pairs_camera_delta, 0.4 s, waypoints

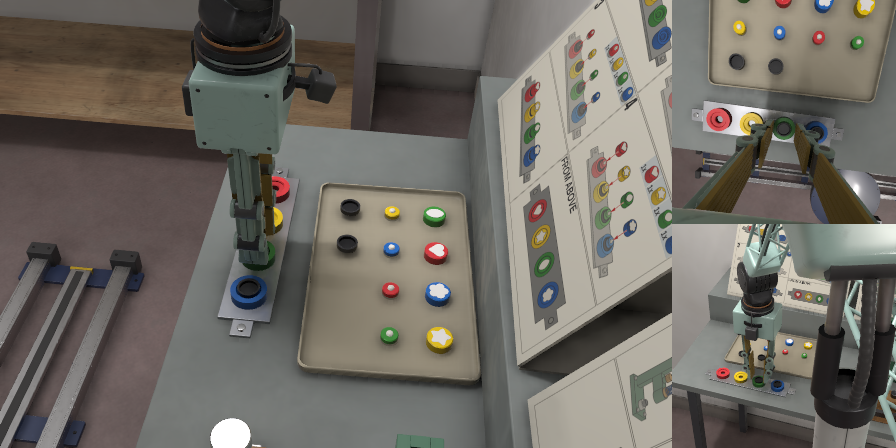R -93 9 827, -3 72 70, -10 69 -72, 38. Camera 635, 3 -72 -70

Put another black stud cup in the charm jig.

position x=+54 y=-15 z=-3 rotation rx=+0.0 ry=+0.0 rz=+0.0
